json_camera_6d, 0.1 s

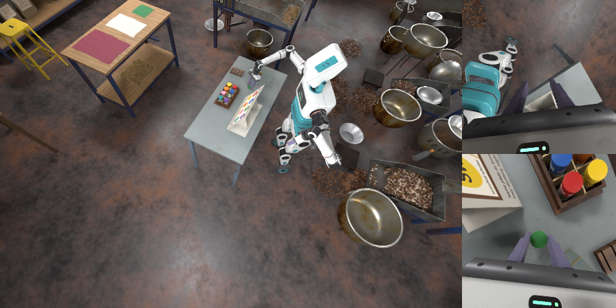R 190 -681 2046, -25 50 83, -50 -80 34, 46. L 445 -90 1464, -22 16 96, -85 46 -27, 57. Base. Camera 1615, 7 -42 -91
{"right": {"position": [0.190, -0.681, 2.046], "rotation": [-0.831, 0.325, -0.452, -0.496, -0.801, 0.335], "gripper": 0.046}, "left": {"position": [0.445, -0.090, 1.464], "rotation": [0.484, 0.874, -0.038, -0.847, 0.457, -0.272], "gripper": 0.057}, "base": [0.000, 0.000, 0.000]}

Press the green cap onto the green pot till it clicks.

{"right": {"position": [0.151, -0.665, 2.016], "rotation": [-0.852, 0.289, -0.437, -0.456, -0.819, 0.347], "gripper": 0.036}, "left": {"position": [0.445, -0.090, 1.464], "rotation": [0.483, 0.875, -0.038, -0.847, 0.457, -0.272], "gripper": 0.057}, "base": [0.000, 0.000, 0.000]}
